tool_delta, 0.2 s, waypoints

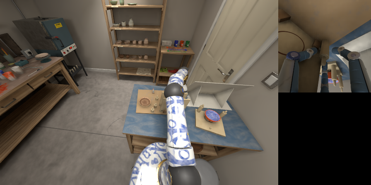R 371 634 549, 13 96 -24, 97 -7 24, 47, tips 0 -31 146, 27 16 147, -27 16 147. Base. Camera 721, 0 71 70, 100 0 0

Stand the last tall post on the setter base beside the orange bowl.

R504499512500500500501t500500500i500500500m500500500 B500500500
